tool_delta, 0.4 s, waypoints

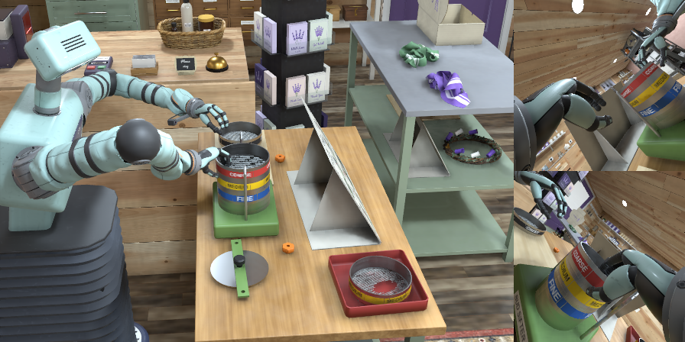R -108 887 1515, 38 85 37, 64 -53 56, 20, tips 12 23 104, 18 55 105, 3 56 105. L -117 882 1755, 59 57 -57, -41 82 40, 19, tips 12 -24 104, 18 -55 105, 4 -55 105. Base. Camera 1847, 0 51 86, 100 1 0

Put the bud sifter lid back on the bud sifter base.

R500516470i500501500m500500500 L500500500500500500501t500500500i500500500m500500500 B500500500
